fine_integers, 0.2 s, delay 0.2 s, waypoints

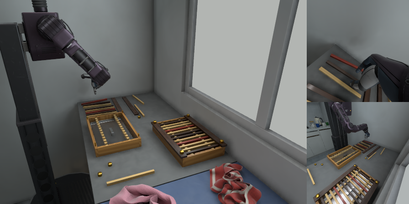R 314 173 111, -2 -10 -99, 26 96 -10, 14, tips 13 21 105, 12 58 105, 6 37 63, -8 34 55, -18 33 50. Base. Camera -58 -1254 614, 47 79 -38, 86 -51 -1
31364,17290,11050,-4116,-30994,1600,1397,1277,2060,10473,1243,5776,10514,554,3658,6259,-805,3408,5501,-1810,3267,5042,0,0,0

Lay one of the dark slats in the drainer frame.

32049,20377,5550,-2502,-31182,1649,1412,1269,2032,10407,1222,5804,10516,550,3654,6264,-809,3407,5504,-1795,3268,5054,-30,28,-1
